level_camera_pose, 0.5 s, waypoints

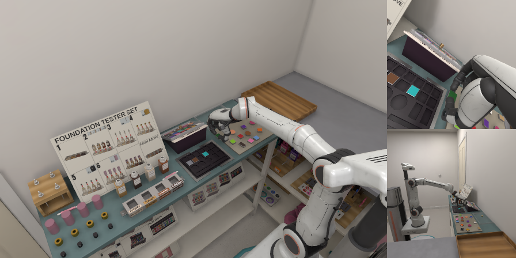R 120 856 927, 1 100 5, -59 -3 81, 7, tips 25 46 154, 25 87 157, 9 62 91, -14 59 82, -30 58 74. Base. Camera 930, 0 66 75, 100 0 0
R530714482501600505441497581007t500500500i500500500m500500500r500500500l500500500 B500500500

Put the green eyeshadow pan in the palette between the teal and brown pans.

R510720464502599513440491579000t501508497i501493497m500502497r499502497l500501499
